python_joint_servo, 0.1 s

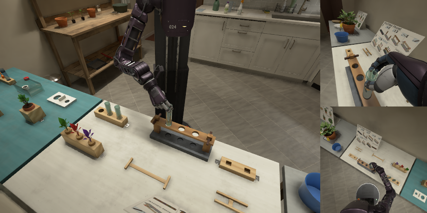R joints 14 30 -22 108 46 -62 29, 476 -81 234, -7 51 -86, 99 17 1, 23, tips 13 21 104, 20 56 105, 5 57 106, -9 36 47, -18 35 43. Torso joints 867. Base. Camera 1035 -156 724, -75 5 -66, 7 100 0
arm.servo_j([0.250, 0.517, -0.378, 1.889, 0.811, -1.086, 0.502])
arm.gripper.move(0.023)
arm.move_thumb(0.013, 0.021, 0.104)
arm.move_index(0.020, 0.056, 0.105)
arm.move_middle(0.005, 0.057, 0.106)
arm.move_ring(-0.009, 0.036, 0.047)
arm.move_little(-0.018, 0.035, 0.043)
torso.move(0.867)
base.move(0.000, 0.000, 0.000)

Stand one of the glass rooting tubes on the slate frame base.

arm.servo_j([0.236, 0.509, -0.387, 1.851, 0.809, -1.046, 0.471])
arm.gripper.move(0.008)
arm.move_thumb(0.013, 0.033, 0.101)
arm.move_index(0.020, 0.052, 0.104)
arm.move_middle(0.005, 0.050, 0.102)
arm.move_ring(-0.009, 0.035, 0.047)
arm.move_little(-0.018, 0.034, 0.044)
